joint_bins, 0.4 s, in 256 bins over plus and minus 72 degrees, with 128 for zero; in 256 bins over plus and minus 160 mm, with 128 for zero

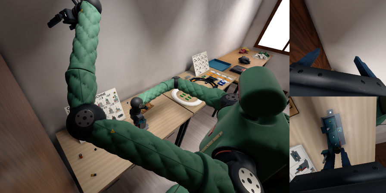R joints 72 40 -81 118 -104 94 8, 654 -84 118, 0 0 -100, -93 37 0, 19. L joints 109 18 -67 71 42 -90 37, 1007 76 789, 87 18 -47, 7 -97 -24, 110. Torso joints 748. Base. Camera 298 570 950, 33 -73 -60, -89 -46 6

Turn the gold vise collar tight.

128 128 128 128 128 128 127 67 128 128 128 128 128 128 128 255 128 128 128 128
